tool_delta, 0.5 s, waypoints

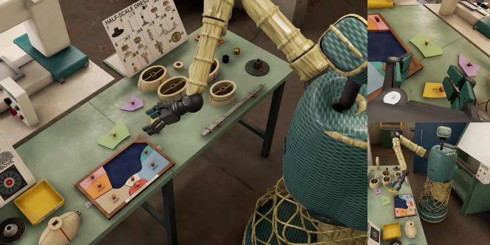R -172 1331 1145, -78 62 7, 9 0 100, 80. Camera 2176, -2 76 65, 100 2 0

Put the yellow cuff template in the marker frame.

R476561511527498478500
